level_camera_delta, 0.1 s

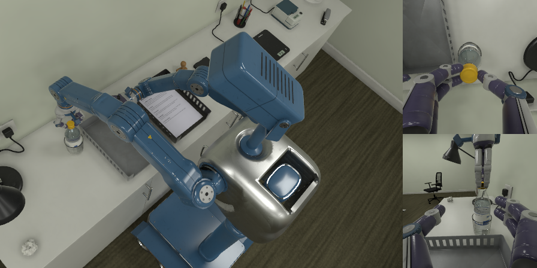R -111 1292 791, -68 0 -73, -73 0 68, 84, tips 0 -51 146, 12 50 147, -12 50 147. L -244 1271 713, 1 100 0, -80 1 -60, 21, tips 0 20 145, 12 -19 146, -12 -19 146. Camera 1501, 20 85 49, 97 -23 0

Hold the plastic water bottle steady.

R499501500500500500501t500500500i500500500m500500500 L499502500500500500485t500476490i500519493m500520492
